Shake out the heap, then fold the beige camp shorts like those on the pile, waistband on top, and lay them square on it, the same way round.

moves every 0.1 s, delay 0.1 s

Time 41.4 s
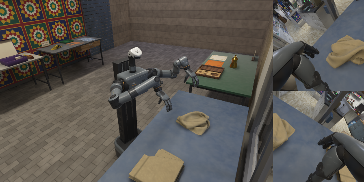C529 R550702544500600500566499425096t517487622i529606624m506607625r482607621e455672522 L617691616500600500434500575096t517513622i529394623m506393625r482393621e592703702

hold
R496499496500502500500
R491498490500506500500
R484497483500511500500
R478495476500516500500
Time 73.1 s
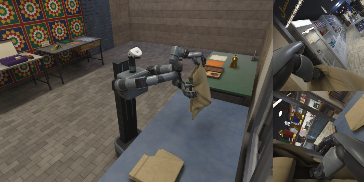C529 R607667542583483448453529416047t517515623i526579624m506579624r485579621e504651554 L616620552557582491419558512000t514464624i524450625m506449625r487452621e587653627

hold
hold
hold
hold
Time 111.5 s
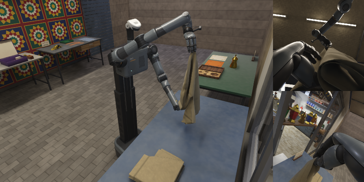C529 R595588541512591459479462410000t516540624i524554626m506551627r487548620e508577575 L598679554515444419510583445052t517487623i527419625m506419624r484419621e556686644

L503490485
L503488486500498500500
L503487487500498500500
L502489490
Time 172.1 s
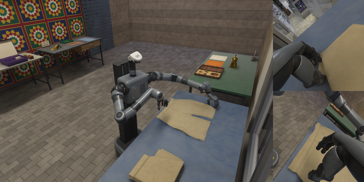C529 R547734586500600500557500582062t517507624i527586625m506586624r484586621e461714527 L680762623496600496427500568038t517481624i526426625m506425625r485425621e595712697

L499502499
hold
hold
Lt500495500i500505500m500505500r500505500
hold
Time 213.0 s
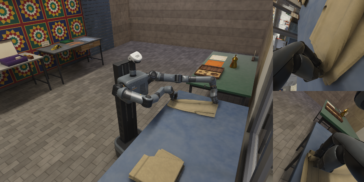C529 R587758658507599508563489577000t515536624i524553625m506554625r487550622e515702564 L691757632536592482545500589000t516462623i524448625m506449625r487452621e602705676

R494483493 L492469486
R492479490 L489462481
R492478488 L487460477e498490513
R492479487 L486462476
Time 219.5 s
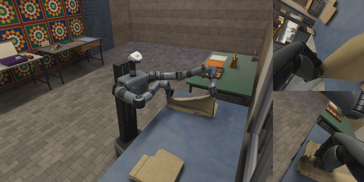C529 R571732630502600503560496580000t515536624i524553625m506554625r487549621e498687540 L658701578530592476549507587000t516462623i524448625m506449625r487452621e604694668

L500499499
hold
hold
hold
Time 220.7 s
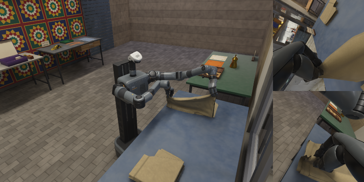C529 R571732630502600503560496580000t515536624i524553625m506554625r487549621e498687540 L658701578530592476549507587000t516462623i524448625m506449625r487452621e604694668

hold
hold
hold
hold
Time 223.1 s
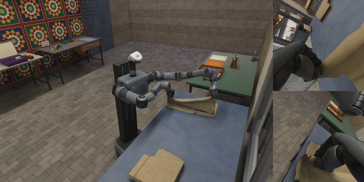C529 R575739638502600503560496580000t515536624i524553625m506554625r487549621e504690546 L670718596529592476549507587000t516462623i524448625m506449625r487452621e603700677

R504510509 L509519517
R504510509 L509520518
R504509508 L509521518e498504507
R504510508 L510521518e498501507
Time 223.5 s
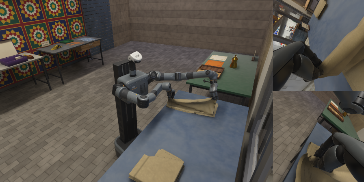C529 R577743642503600503560496580000t515536624i524553625m506554625r487549621e507692549 L674727603529592476549507587000t516462623i524448625m506449625r487452621e602702680

R504510508 L510521518e498502505
R504510508 L510520517e498505502
R504509508 L509520517
R504510508 L509520518
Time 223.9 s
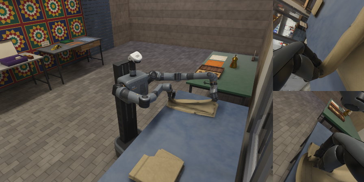C529 R579748645503600503560496580000t515536624i524553625m506554625r487549621e509695552 L678736611529593476549507587000t516462623i524448625m506449625r487452621e601704682

R504510508 L510520518
R504510508 L510520518
R504509508 L509520518
R504510508 L509520517
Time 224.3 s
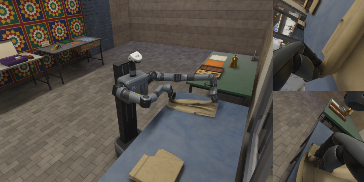C529 R580752648503600503560496580000t515536624i524553625m506554625r487549621e511696555 L682744617529593476549508587000t516462623i524448625m506449625r487452621e601705681

R504511507 L509521517
R503511507 L509521517500499499500
R503510506 L508521517
R502509505 L506518514
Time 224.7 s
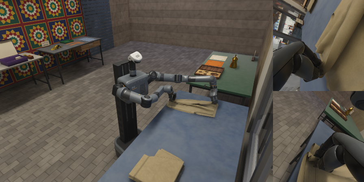C529 R582756651503600503560496580000t515536624i524553625m506554625r487549621e512699559 L686753625530592476548508587000t516462623i524448625m506449625r487452621e602706678

R501507504 L504512509501500500500
L502506504
hold
hold
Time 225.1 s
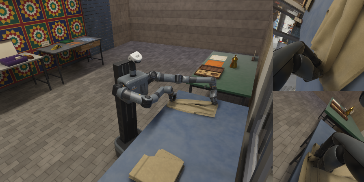C529 R583759653503600503560496580000t515536624i524553625m506554625r487550622e513700561 L688757628530593476548507587000t516462623i524448625m506449625r487452621e602705674

hold
hold
R500500500 L502499502
R500500501 L503499505
R501500502500501501500 L505499506500500499500
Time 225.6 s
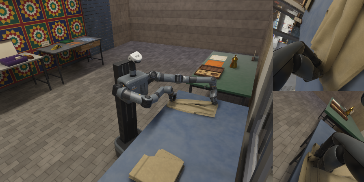C529 R583759653503600503560496580000t515536624i524553625m506554625r487550622e513700561 L688757629530593476548507587000t516462623i524448625m506449625r487452621e603704672

R501500502 L503500505e504483476
R501500502r501493497 L500500502500500500500e503488482
Le502495491
hold
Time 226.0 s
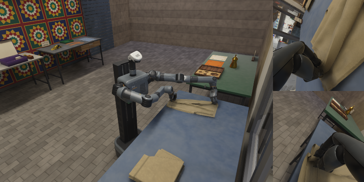C529 R584759653502600503560496580000t515536624i524553625m506554625r487548621e514700562 L689757631530592476548507587000t516462623i524448625m506449625r487452621e603699665

hold
hold
L502499502501500499500e498511515
R499500501e501498501 L502499502503500497500e497521529
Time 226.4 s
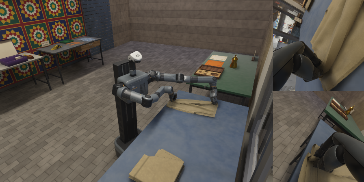C529 R584759653502600503560496580000t515536624i524553625m506554625r487548621e514700562 L689757631530592476548507587000t516462623i524448625m506449625r487452621e603699665

R500500502 L501500504504499496500
R500500503 L502498504504499495500
R500500503 L502499505505499495500e495512515
R500500502499500500500 L503499504505499494500e495510514
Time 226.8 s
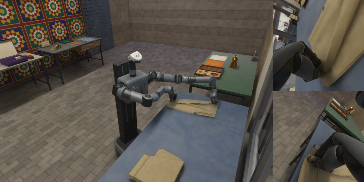C529 R584759654502600503560496580000t515536624i524553625m506554625r487548621e514699563 L690757633536592483547498588000t516462623i524448625m506449625r487452621e601708677

R500500502 L503500503504499495500
L502499503503499496500
hold
hold
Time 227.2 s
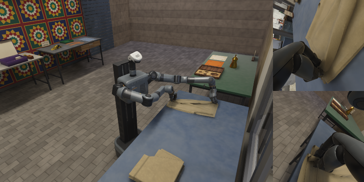C529 R585759655502600502560497580000t515536624i524553625m506554625r487548621e515699563 L691758634541590487546492589000t516462623i524448625m506449625r487452621e600710681

hold
hold
Rt506534484i498480491m500490495r500498498 Lt505470485i498519491m500508495r500497500
R499499501t503513494i500498498m500504498r499511501 L501498500t503490495i500500499m500494499r499489501
R499498500t502488499i502518500m500519500r498520501 L501497500t501514500i502483500m500482500r498477502
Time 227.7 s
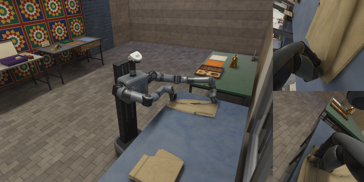C529 R585759655502600502560497580001t515536624i524553626m506554625r487550621e515699563 L691758634541590487546492589000t516461623i524448625m506448624r487451621e600710681

R499498500t502478500i502523500m500522500r498523500 L501497500t501524501i502476499m500479500r498477500
R500498500t502475500i502521499m500520500r498518499 L500498500t500528501i502476498m500482500
R500497500t500485500i501513499m500510499 L500498500t500516501i501486499m500487500r499492498
Rt500495500r499506499 L500498500t500505500i500495500m500493500r499493499
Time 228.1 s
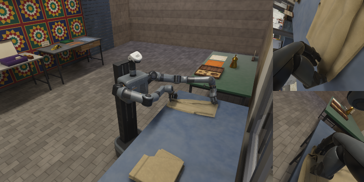C529 R584758655502600502560497580046t517515623i526577625m506578625r485576621e515698563 L691757634541590487546491589046t517486623i526421624m506424624r485426621e600710681

R500498499t499500500i500502500 L499498500m500497500
R500498499t500501500m500499500 L499498500i500501500
R500498500t500501500 L500498500t500499500i500501500
R500497500 L500497500
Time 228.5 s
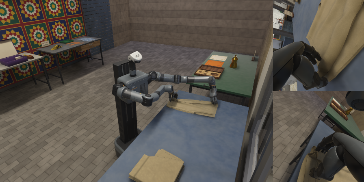C529 R584757655502600502560497580047t517514623i526579625m506578624r485579621e515698563 L691756634541590487546491589047t517485623i526421625m506421624r485421621e600709681

R500496500 L500496500
R500494500 L500494500
R499491500 L499491499
R499486500 L499485499
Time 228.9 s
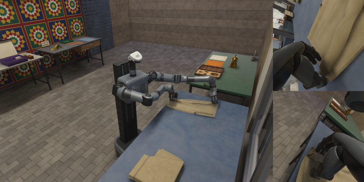C529 R585754655502600502560497580047t517515623i526579625m506578624r485579621e515697563 L691753634542590487546491589047t517485624i526422625m506421624r485421621e600709682

R499481500 L499481500
R500477501 L500476500
R500475501 L500475500
R499478500 L500478500
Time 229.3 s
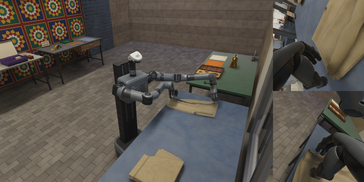C529 R585747655502600502561497580047t517515623i526579625m506578624r485579621e515694562 L691745634542590488546491589047t517485624i526422625m506421624r485421621e601706682

R499483500500499500500 L499483500
R500491500 L500490500
L500496500
hold
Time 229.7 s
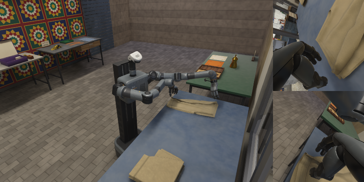C529 R584741655502600502560497580047t517515623i526579625m506578624r485579621e515691562 L691739634542590488546491589047t517485624i526422625m506421624r485421621e601704682

hold
R499499496500503500500t500497500i500503500m500503500r500503500 L498500499500497501500t500503500i500497500m500497500r500497500
R498498492500505501500t500492500i501508500m500509500r499508500 L495500498499493502500t500509500i501492500m500492500r499492500
R497498487500508501500t500486500i501513500m500514500r499513500 L492499497498489503500t500514500i501486500m500487500r499487500
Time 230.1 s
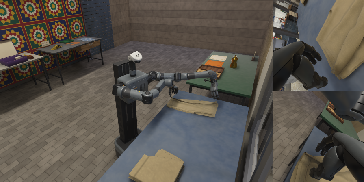C529 R584740654502600502562497578050t517514624i527580625m506580624r484580621e515691562 L691739634541591489543492590050t517486624i527420625m506420624r484420621e601704683

R497498484500510500500i501511500r499511500 L490499496497486503500m500489500r499489500
R497499482500511500500m500507500 L489499496497485503500
R498499481500511500500 L489500496497485504500
R498498481500511500500 L488501496497485504500e491503521
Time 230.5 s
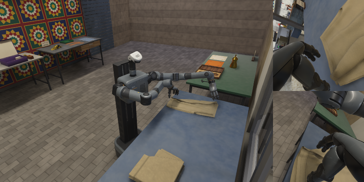C529 R583740646502600502575497567075t517501624i528592625m506593624r483593621e511691555 L686739633538592494521498598075t517499624i528407625m506408624r483407621e597709694

R499498481500510501500 L488501496497485504500e490501521
R500499481500511501500 L487500497497484504500
R500499481500511500500e494495490 L487500497497484504500
R500499481499511500500e494496491 L487501497497485504500
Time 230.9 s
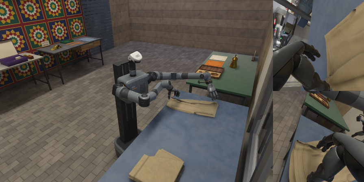C529 R583739639502600502583497555076t517500623i528592625m506593624r483593621e508691551 L681740632534594499500501600075t517499623i528407625m506407624r483407621e594709701

R501499481499511501500 L487501497497485504500
R501499481500511501500 L487501497497485504500
R501499481500511501500 L486501497497485504500
R502500480500511500500 L485501497497485504500
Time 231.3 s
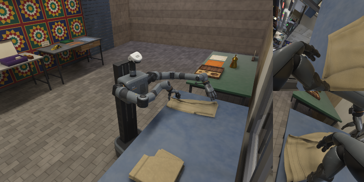C529 R583739630501600502591498541076t517500623i528592625m506593624r483593621e505690547 L675740631528596502477505597075t517499623i528407625m506407624r483407621e590710707

R503500481500510500500 L486501497497485504500
R503500481500510500500 L486502498497485504500
R503499481500511501500 L486502498497485504500
R504500481499511501500 L484502498497485504500
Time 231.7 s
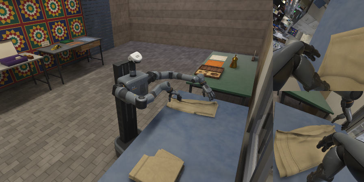C529 R584739621501600502597499523076t517500623i528592625m506593624r483593621e502691543 L668741630521598503453507588075t517499623i528407625m506407624r483407621e586710713

R504500481499511500500 L482503498497484504500e492502508
R504500480500511500500 L480503498497484504500e492502508
R505500480500511500500 L479503499497485504500
R506500480500511501500 L477505499497485505500
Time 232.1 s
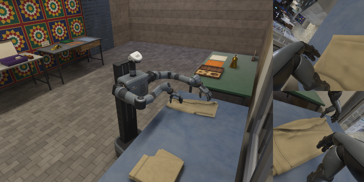C529 R586739612501600501600499507076t517500623i528592625m506593624r483593621e500691541 L659742630515599503433507574075t517499623i528407625m506407624r483407621e582712717

R507500480500511500500 L477506499497485505500
R507501480499511500500 L478507500498484504500
R507501480499511500500 L480507500498484504500
R508501479500511501500 L482509500497485504500
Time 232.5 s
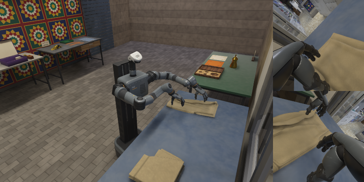C529 R589739604501600500600499490076t517500623i528592625m506593624r483593621e499691541 L650745630508600502417505556075t517499623i528407625m506407624r483407621e579716719

R509501479500511501500 L486511500497485504500
R509501479500511500500e501496500 L491514500498486504500
R509501480500510500500 L495517500498488503500
R508501483500508500500 L497521500499493502500
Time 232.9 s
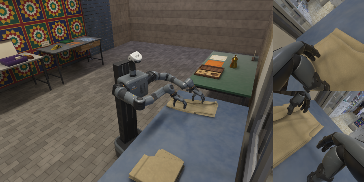C529 R592739595500600501597500476076t517500623i528592625m506593624r483593621e499691540 L645750630503600500408503539075t517499623i528407625m506407624r483407621e578719718

R506501488500506500500 L499522500
R503500494 L500515500
hold
hold
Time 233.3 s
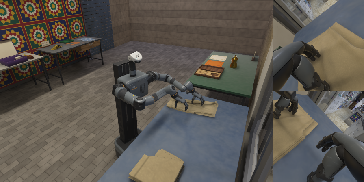C529 R594740591500600501595500469076t517500623i528592625m506593624r483593621e499691540 L645757630502600499407502535075t517499623i528407625m506407624r483407621e577722718

hold
R500500500500501500500 L500501501
L501504503
L501505505500500501500
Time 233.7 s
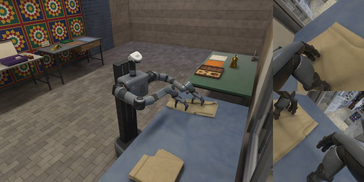C529 R594740591500600501595500468076t517500623i528592625m506593624r483593621e499691541 L645758630502600499407502536075t517499623i528407625m506407624r483407621e576722718

L501505507501501502500
L502503509
L502502510
L502501510
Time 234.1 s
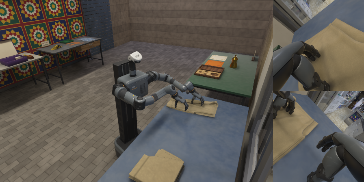C529 R594740591500600501595500468076t517500623i528592625m506593624r483593621e499691541 L646759633500600500407500536075t517499623i528407625m506407624r483407621e575722719

L502500509
L502500509
L502500510e495496507
L502500510
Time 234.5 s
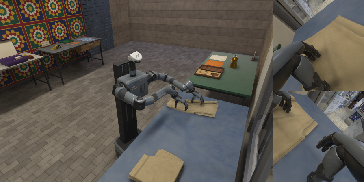C529 R594740591500600501595500468076t517500623i528592625m506593624r483593621e499691541 L647760638500600500407500536075t517499623i528407625m506407624r483407621e573721722

L502499510
L501500510
L501500509
L502500507
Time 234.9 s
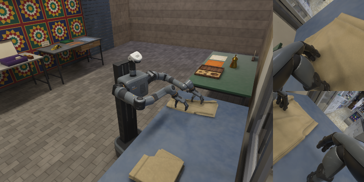C529 R594740591500600501595500468076t517500623i528592625m506593624r483593621e499691541 L648760642500600500407500536075t517499623i528407625m506407624r483407621e571721724

L502500506
hold
hold
hold
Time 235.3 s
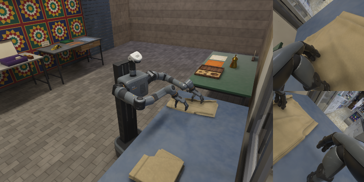C529 R594740591500600501595500468076t517500623i528592625m506593624r483593621e499691541 L648760644500600500407500536075t517499623i528407625m506407624r483407621e570721725

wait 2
L500499503
L501499507
L502500511
L503500514
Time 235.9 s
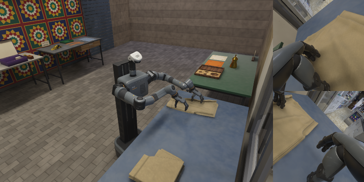C529 R594740591500600501595500468076t517500623i528592625m506593624r483593621e499691541 L649759646500600500407500536075t517499623i528407625m506407624r483407621e569721725

L503500515500499500500
L503499514
L502498514
L502496514
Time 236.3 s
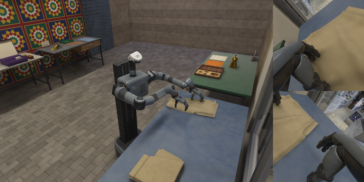C529 R594740591500600501595500468076t517500623i528592625m506593624r483593621e499691541 L650759652500600500407500536075t517499623i528407625m506407624r483407621e567721727

L502494513
L503492510500501500500
L503491507500502500500
L503489503500503500500
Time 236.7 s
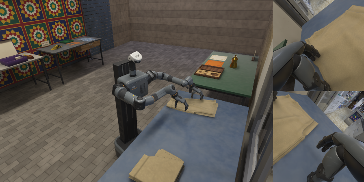C529 R594740591500600501595500468076t517500623i528592625m506593624r483593621e499691541 L651757657500600500407500536075t517499623i528407625m506407624r483407621e564720729

L504488501500504500500
L505486499500504499500e505491501
L505485498500504500500
L506485497500503500500
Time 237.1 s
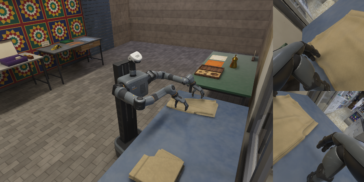C529 R594740591500600501595500468076t517500623i528592625m506593624r483593621e499691541 L653751657500600500409500542075t517499623i528407625m506407624r483407621e566717729

L506486495500503500500
L504490495
L502494497500501500500
hold
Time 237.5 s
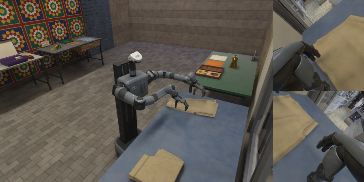C529 R594740591500600501595500468076t517500623i528592625m506593624r483593621e499691541 L655746655500600500411500545075t517499623i528407625m506407624r483407621e569714728

hold
hold
L501500493500500501500
L503500484500501502500
L506500474501501503500
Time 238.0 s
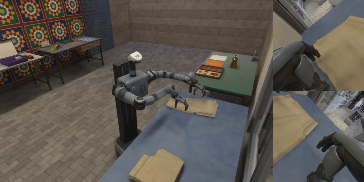C529 R594740591500600501595500468076t517500623i528592625m506593624r483593621e499691541 L655746654499600500411500545075t517499623i528407625m506407624r483407621e570714728

L507501468501501504500
L507501468500501504500
L507500469500501504500
L508500471500501504500
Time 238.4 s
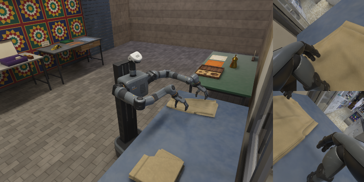C529 R594740591500600501595500468076t517500623i528592625m506593624r483593621e499691541 L658747640493600501412493547075t517499623i528407625m506407624r483407621e582708718

L509501472500501504500
L509502474500501505500
L509502475500501505500
L509503477500501504500
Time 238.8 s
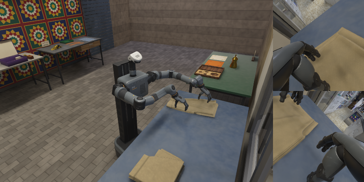C529 R594740591500600501595500468076t517500623i528592625m506593624r483593621e499691541 L661747628486599502414486548075t517499623i528407625m506407624r483407621e590707707

L509505478500501503500
L509512479
L509518482
L507518487
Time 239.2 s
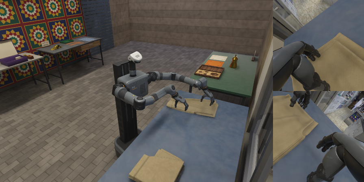C529 R594740591500600501595500468076t517500623i528592625m506593624r483593621e499691541 L665751619482598503415482549075t517499623i528407625m506407624r483407621e595712697

L505515491
L503510495
L501505498
L500503500
